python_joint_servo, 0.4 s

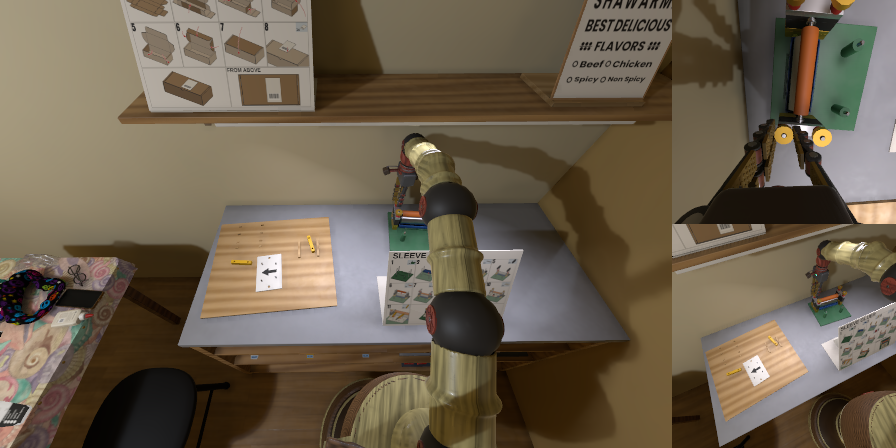R joints -8 58 11 43 0 67 82, 846 108 135, 0 -1 -100, -96 -26 0, 27. Torso joints 268. Base. Camera 59 209 932, 60 14 -79, 22 -98 0
arm.servo_j([-0.134, 1.016, 0.190, 0.751, -0.007, 1.172, 1.439])
arm.gripper.move(0.027)
torso.move(0.268)
base.move(0.000, 0.000, 0.000)

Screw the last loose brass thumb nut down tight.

arm.servo_j([-0.133, 1.007, 0.197, 0.761, 0.002, 1.162, 2.315])
arm.gripper.move(0.000)
